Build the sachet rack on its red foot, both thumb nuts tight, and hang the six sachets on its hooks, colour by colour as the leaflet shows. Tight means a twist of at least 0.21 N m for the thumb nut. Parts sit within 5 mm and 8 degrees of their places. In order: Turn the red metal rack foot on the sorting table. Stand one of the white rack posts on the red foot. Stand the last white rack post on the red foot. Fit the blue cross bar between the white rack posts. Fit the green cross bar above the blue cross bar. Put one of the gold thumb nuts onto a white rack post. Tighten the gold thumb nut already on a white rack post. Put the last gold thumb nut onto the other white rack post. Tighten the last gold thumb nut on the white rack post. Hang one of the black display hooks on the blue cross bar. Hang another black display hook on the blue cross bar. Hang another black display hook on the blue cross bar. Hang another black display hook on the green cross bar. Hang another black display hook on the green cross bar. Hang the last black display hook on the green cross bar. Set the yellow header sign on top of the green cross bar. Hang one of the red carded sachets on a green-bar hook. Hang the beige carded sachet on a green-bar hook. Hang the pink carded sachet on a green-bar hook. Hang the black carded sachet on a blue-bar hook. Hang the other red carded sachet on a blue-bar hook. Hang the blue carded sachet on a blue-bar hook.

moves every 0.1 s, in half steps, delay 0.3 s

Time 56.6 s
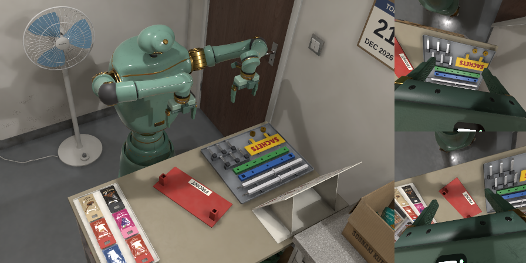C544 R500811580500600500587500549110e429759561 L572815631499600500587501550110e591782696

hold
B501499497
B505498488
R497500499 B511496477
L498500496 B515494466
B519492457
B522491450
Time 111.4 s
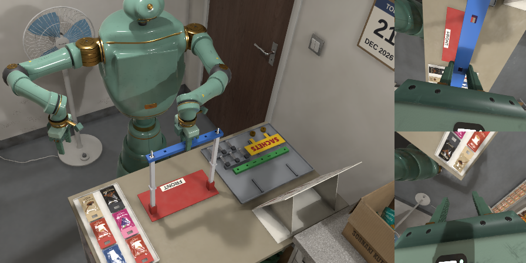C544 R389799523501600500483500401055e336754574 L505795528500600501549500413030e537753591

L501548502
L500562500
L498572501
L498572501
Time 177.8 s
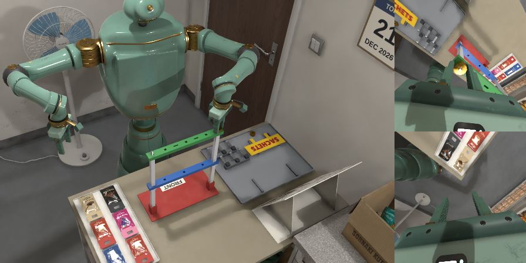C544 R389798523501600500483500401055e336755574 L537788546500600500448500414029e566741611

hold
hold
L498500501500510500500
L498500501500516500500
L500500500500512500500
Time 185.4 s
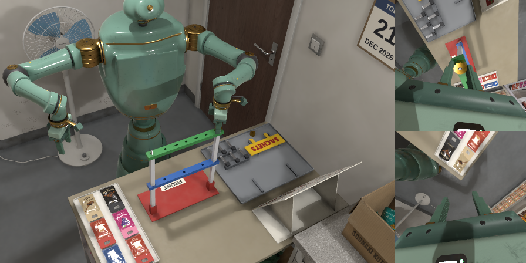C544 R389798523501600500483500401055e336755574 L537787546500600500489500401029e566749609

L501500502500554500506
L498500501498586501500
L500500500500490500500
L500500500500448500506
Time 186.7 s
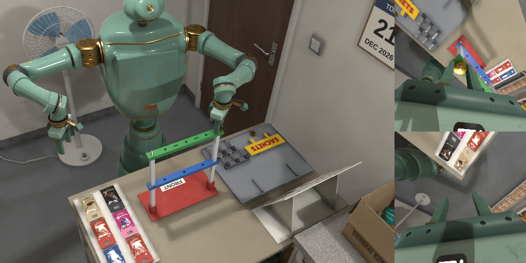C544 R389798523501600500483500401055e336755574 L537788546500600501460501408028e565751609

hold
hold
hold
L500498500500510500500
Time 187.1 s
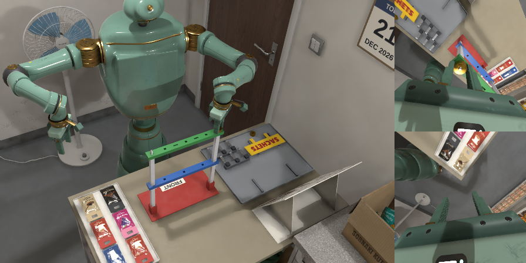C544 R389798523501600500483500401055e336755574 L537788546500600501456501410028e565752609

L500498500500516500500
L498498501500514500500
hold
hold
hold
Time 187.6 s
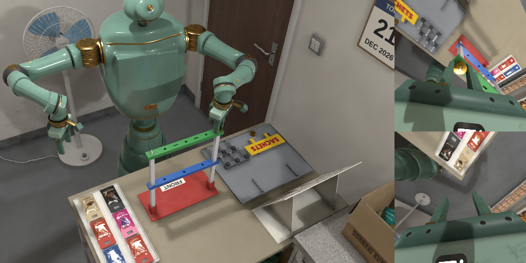C544 R389798523501600500483500401055e336755574 L537788546500600501451501413029e565752609

hold
L500500500500514500500
L500500500500524500500
L498500501500518500500
L498500501500508500504
hold
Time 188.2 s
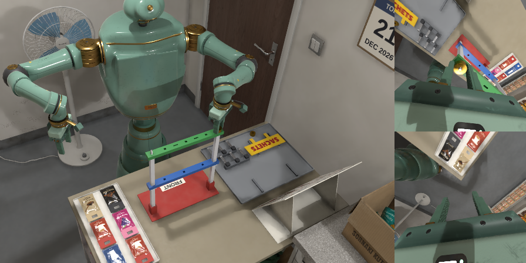C544 R389798523501600500483500401055e336755574 L537788546500600501447501415029e565752609

hold
hold
hold
hold
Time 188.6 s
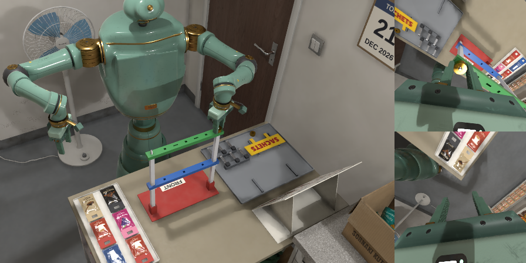C544 R389798523501600500483500401055e336755574 L537788546500600501441501420029e565753608

L500500500500514500500
L500500500500526500500
L500500500498522501500
hold
L498498501500502500500
hold
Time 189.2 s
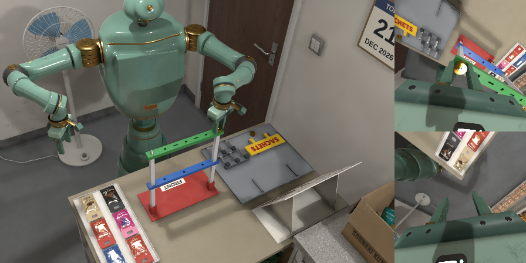C544 R388798523501600500483500401055e336755574 L537788546500600501432501426030e565754608

hold
L500498500500500500514
L498498501500500500512
hold
hold
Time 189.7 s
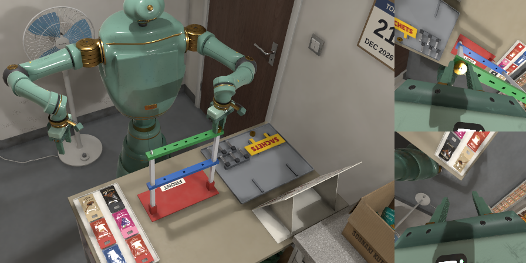C544 R389798523501600500483500401055e336755574 L537788546500600501431500428029e565754608

L501500502500494500500e500506500
L501500502500456500500e500496500
L501500502500414500500
L501498502499392498500
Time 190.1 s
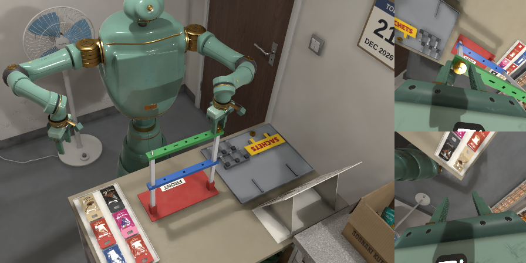C544 R388798523501600500483500401055e336755574 L537787546500600501431500427041e565754608

L501498502500388500500
L500498500500388500500
L500498500500390500500
L501498502500388500500
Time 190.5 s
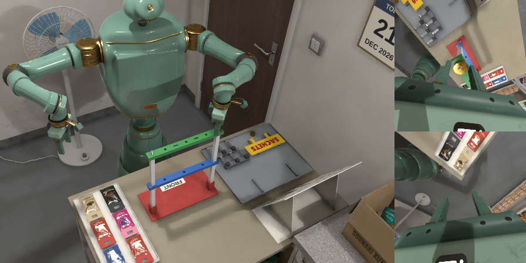C544 R388798523501600500483500401055e336754574 L537788546500600500486501401041e565750609

L501498502500388500500
L501498502500388500500
L500498500500390500500
L498498501500388500500
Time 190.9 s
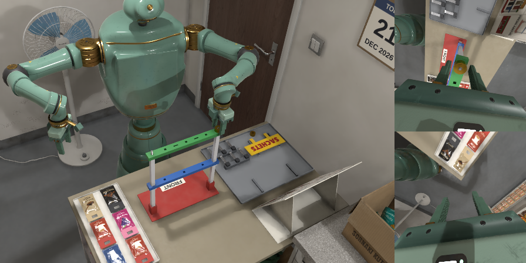C544 R388799523501600500483500401055e336754574 L537788546500600501562501422041e566743611

L498498501500388500500
L501498502500390500500
L501498502498388501500
L501498502498390501500
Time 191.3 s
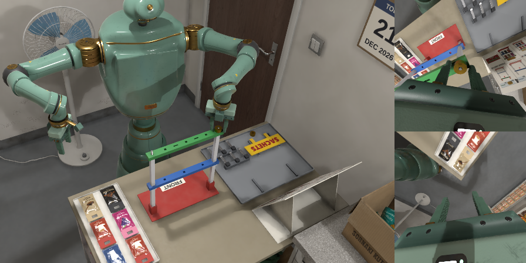C544 R389799523501600500483500401055e336754574 L537787546500600501600500492041e565735612

L500498500500390500500
L500498500500388500500
L500498500500396500496
L499500503500434500500
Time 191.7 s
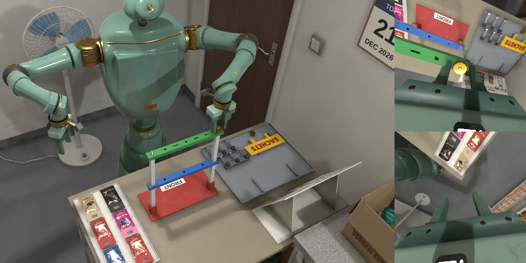C544 R389798523501600500483500401055e336754574 L537787546499600501574500567041e563729613

L499500503500476500496
L501498502500498500496
L501498502500502500496
L500498500500502500496
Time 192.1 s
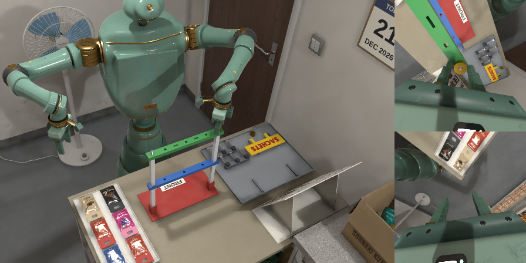C544 R388799523501600500483500401055e336754574 L537788546499600501523499597036e560723613

L500500500500500500496
L500500500500500500496
hold
L501500502500500500496
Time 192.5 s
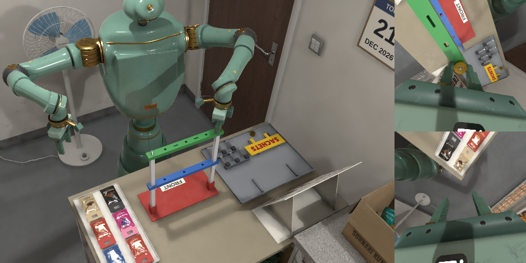C544 R389798523501600500483500401055e336754574 L537787546499600501524499597028e560723614

L499500503500508500500
L498500501500548500500
L500500500500592500506
L501500502500614500500
L501500502500616500506
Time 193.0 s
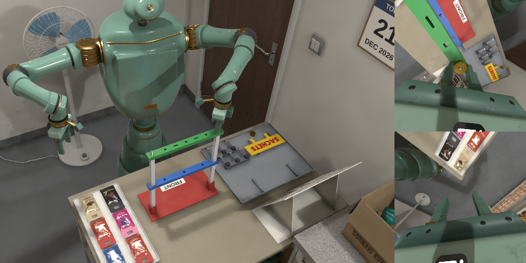C544 R388799523501600500483500401055e336754574 L537787546499600501530499596028e560723614

L500500500500588500500
L500500500500558500506
L501500502500542500506
L501500502500542500500
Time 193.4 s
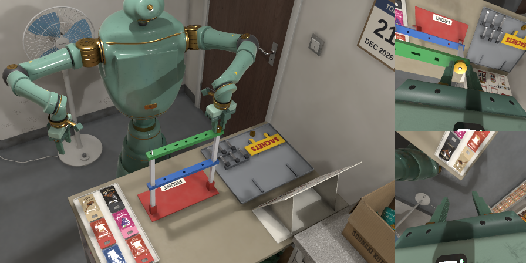C544 R388799523501600500483500401055e336754574 L537787546499600501588500547028e563730613

L501500502500542500500
L501500502500540500506
L501500502500540500500
L500500500500540500500
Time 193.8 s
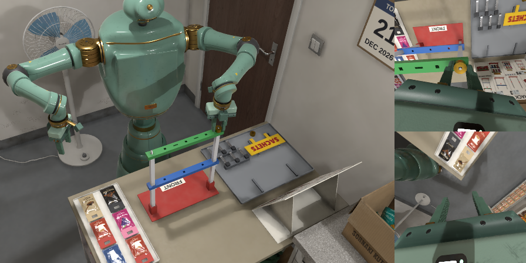C544 R388799523501600500483500401055e336754574 L537787546499600501599500517030e564733613

L500500500500540500500
L499500503500540500500
L499500503500540500506
L501500502500544500506
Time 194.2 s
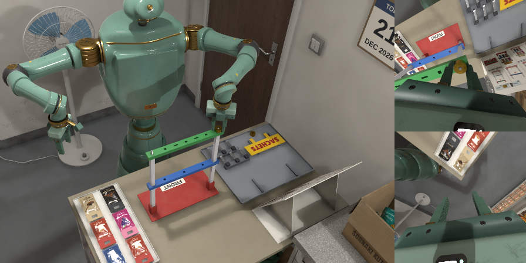C544 R388799523501600500483500401055e336754574 L537787546499600501599501488029e565736612

L500500500500570500506
L500502500500600500500
L500500500500496500506
hold
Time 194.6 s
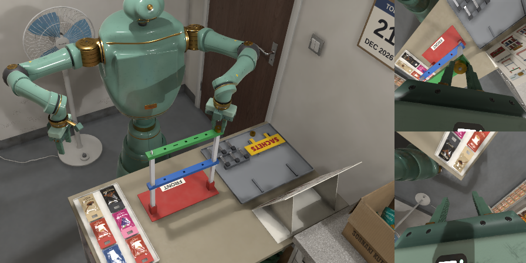C544 R388798523501600500483500401055e336754574 L537787546500600501590501457029e565738612

hold
hold
hold
L498498501500506500504
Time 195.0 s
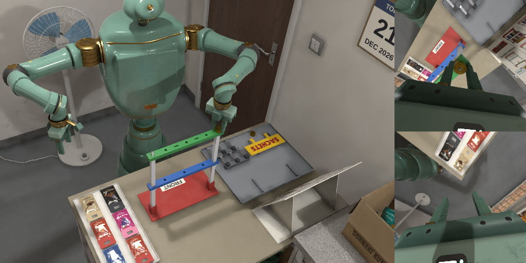C544 R389798523501600500483500401055e336754574 L537787546500600501587501451029e565739611

L499498503500510500500
L499498503500508500500
L500498500
hold
hold
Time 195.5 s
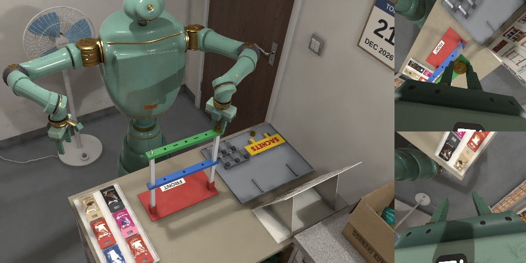C544 R389798523501600500483500401055e336754574 L537787546500600501585501448029e565739611

hold
L498498501500510500500
L498498501500516500500
L500498500500514500500
hold
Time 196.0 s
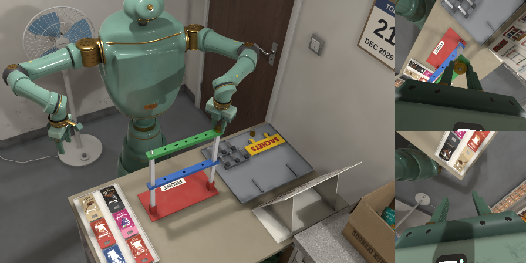C544 R389798523501600500483500401055e336754574 L537787546500600501585501447029e565739611

L501498502
hold
hold
hold
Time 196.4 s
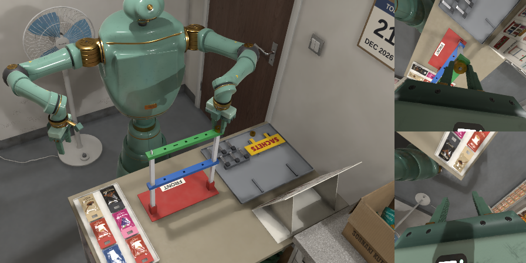C544 R388798523501600500483500401055e336754574 L537787546500600501581501441029e565740611

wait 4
L502498504500512500500
L502498504500522500500
L501498502500518500500
hold
hold
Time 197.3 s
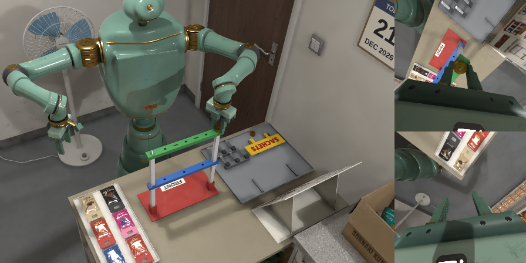C544 R388799523501600500483500401055e336754574 L537787546500600501578501437030e566740611

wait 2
L501498502500502500514
L501498502500502500512
hold
L498500501
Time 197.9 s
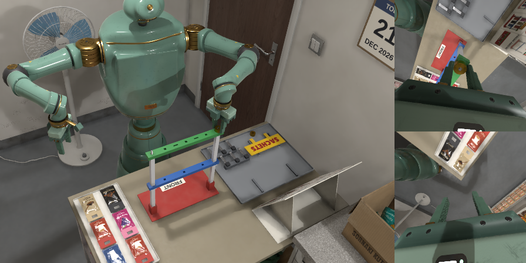C544 R389798523501600500483500401055e336754574 L537787546500600501575501433029e566741611

L498500501500476500500
L498500501500430500500
L501498502500396500500
L501498502499386498500
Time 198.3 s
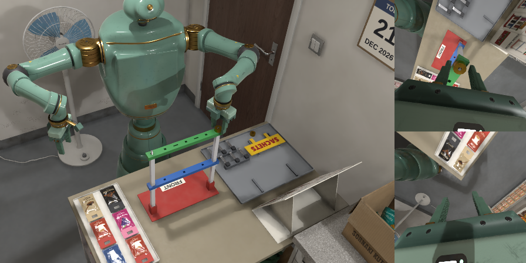C544 R389798523501600500483500401055e336754574 L537787546500600501574501433041e566741611

L500498500499386498500
L500498500498386501500
L501498502498386501500
L501498502500386500500
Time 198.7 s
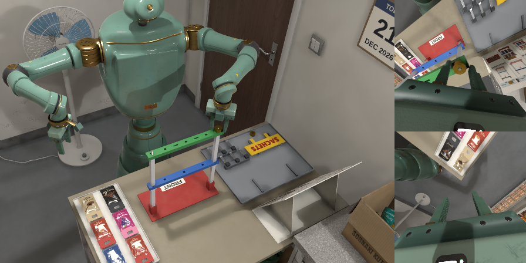C544 R388798523501600500483500401055e336754574 L537787547500600501600500491041e565735612

L501498502500386500500
L500498500500386500500
L500498500500410500496
L500498500499454498500
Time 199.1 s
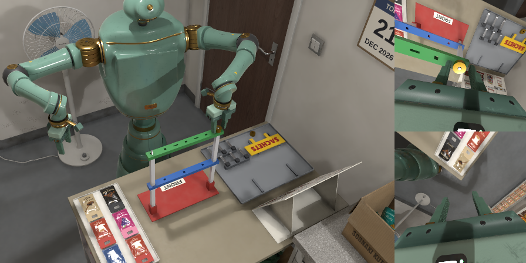C544 R389798523501600500483500401055e336754574 L537787547500600501574500567041e563728613

L499500503499488498496
L499500503498500501496
L501498502498500501496
L501498502500500500496
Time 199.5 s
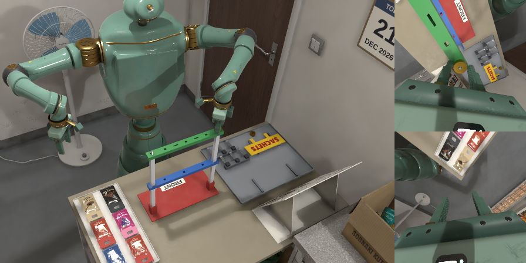C544 R388799523501600500483500401055e336754574 L537787546500600501521499598037e560723614

L500500500500502500496
L500500500500502500496
hold
L498500501500500500496
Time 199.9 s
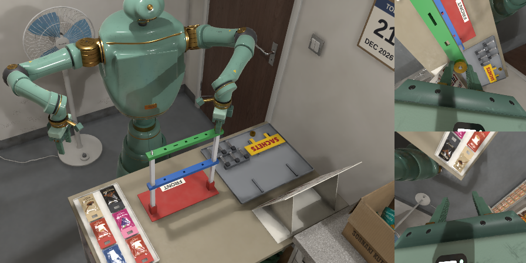C544 R389798523501600500483500401055e336754574 L537787547500600500520500598029e560723614

L498500501500526500500
L498500501500570500500
L501500502501604502506
L501500502503618501500
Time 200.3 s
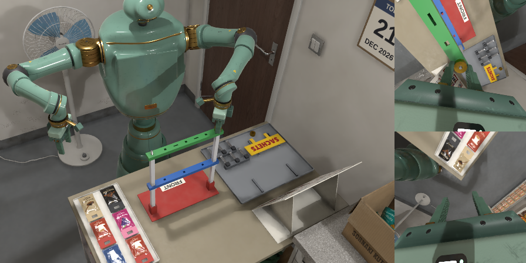C544 R389798523501600500483500401055e336754574 L537787546500600500523500597028e560723614

L501502502500618500506
L499502503500618500506
L501502502500618500506
L501502502500620500506
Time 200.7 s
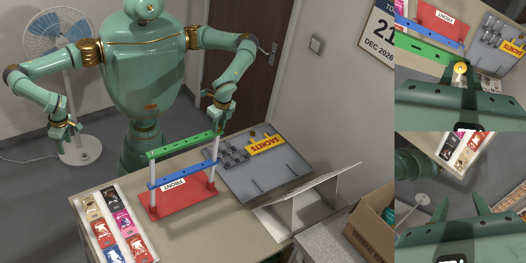C544 R388799523501600500483500401055e336754574 L537787546500600501583500556029e563729613

L501500502500620500500
L501500502500618500500
L500500500500618500506
L500502500500618500506
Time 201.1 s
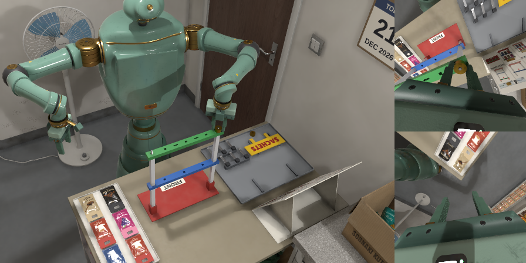C544 R388799523501600500483500401055e336754574 L537787547499600500597501474028e565737612

L498502501500620500500
L498502501500620500506
L499500503500618500500
L498500501500618500506
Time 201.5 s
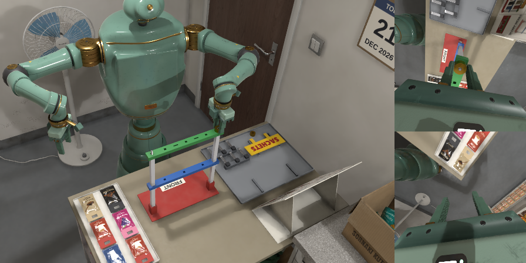C544 R388798523501600500483500401055e336754574 L537787546499600501544501410028e566744611

L498500501500620500506
L499500503500618500506
L499502503500618500506e496520495
L501502502500618500500e500504500
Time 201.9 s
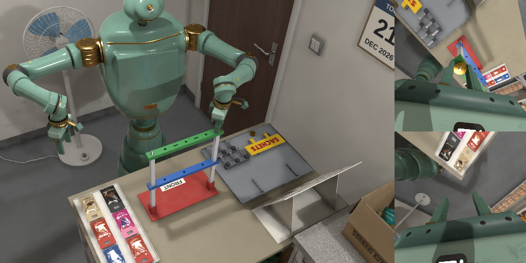C544 R389798523501600500483500401055e336754574 L537787546499600501461501408028e566751609

L501500502500618500500e500502500
L501500502500620500506e500500500
L500500500500620500506e501498502
L500500500500618500500e501500502
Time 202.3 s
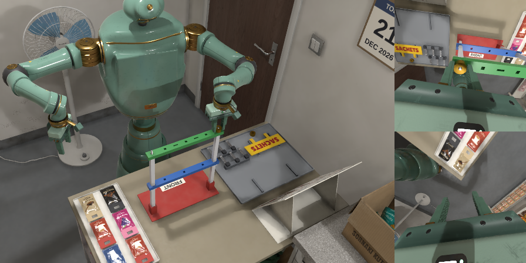C544 R388799523501600500483500401055e336754574 L537787546499600501405500469029e565754608

L501500502498618501506e499506498
L501500502498618501500
L501500502500594500500
L498500501500548500500
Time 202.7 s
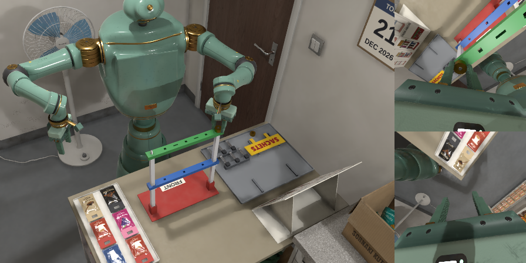C544 R388799523501600500483500401055e336754574 L537788546500600501415500552029e565754608

hold
L498500501500500500506
hold
L500500500500500500506
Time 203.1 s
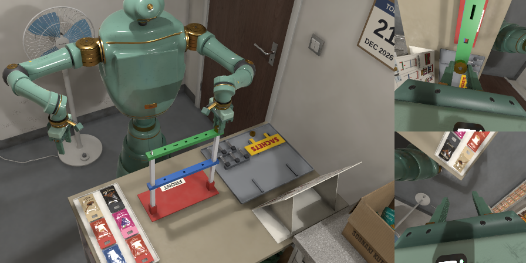C544 R389799523501600500483500401055e336754574 L537788547500600500454500589028e564758608

hold
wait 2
L498498501500500500514
L498498501500492500500
L500498500500452500500
